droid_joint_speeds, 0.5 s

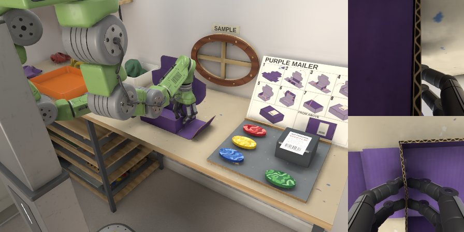R joints -12 5 44 51 48 -130 -30, 519 -100 40, -8 0 -100, 2 100 0, 0, tips 19 -7 147, 18 8 141, -18 7 139, -18 -7 139. L joints -16 -33 42 81 -7 -45 -53, 546 117 44, 81 -2 -59, 1 100 -3, 15, tips 18 10 145, 18 -20 145, -18 -13 145, -18 10 144. Torso joints 763. Base. Camera -288 -741 682, 65 56 -51, 62 -78 -7

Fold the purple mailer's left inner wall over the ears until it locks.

[0.00, 0.01, -0.01, -0.01, 0.00, 0.00, 0.00, 1.00, 0.000, 0.000, 0.000, 0.000, 0.000, 0.000, 0.000, 0.000, 0.000, 0.000, 0.000, 0.000, 0.00, 0.03, -0.05, -0.05, -0.05, 0.08, 0.01, 1.00, 0.000, 0.000, 0.000, 0.000, 0.000, 0.000, 0.000, 0.000, 0.000, 0.000, 0.000, 0.000, -0.002, 0.000, 0.000, 0.000]
